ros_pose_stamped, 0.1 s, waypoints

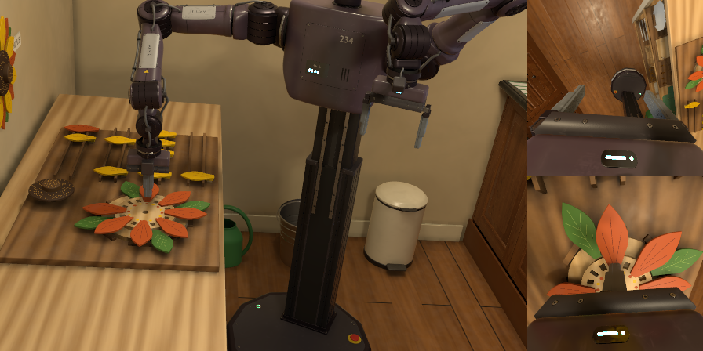R 407 -387 69, 0 0 -100, -44 90 0, 0. L 454 235 422, 0 0 -100, 0 -100 0, 110. Base. Camera 1788 412 980, -84 -29 -46, -37 92 10
right_pose: {position: {x: 0.4075, y: -0.3871, z: 0.0688}, orientation: {x: 0.225, y: -0.974, z: 0.000, w: 0.001}}
right_gripper: {position: 0.0000}
left_pose: {position: {x: 0.4538, y: 0.2348, z: 0.4219}, orientation: {x: -1.000, y: 0.000, z: 0.001, w: 0.001}}
left_gripper: {position: 0.1100}
base: {forward: 0.0000, left: 0.0000, turn_left: 0.000}

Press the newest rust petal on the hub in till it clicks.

right_pose: {position: {x: 0.4072, y: -0.3862, z: 0.0451}, orientation: {x: 0.225, y: -0.974, z: 0.001, w: 0.002}}
left_pose: {position: {x: 0.4523, y: 0.2366, z: 0.4221}, orientation: {x: -1.000, y: 0.000, z: 0.000, w: 0.001}}
base: {forward: 0.0000, left: -0.0001, turn_left: -0.001}
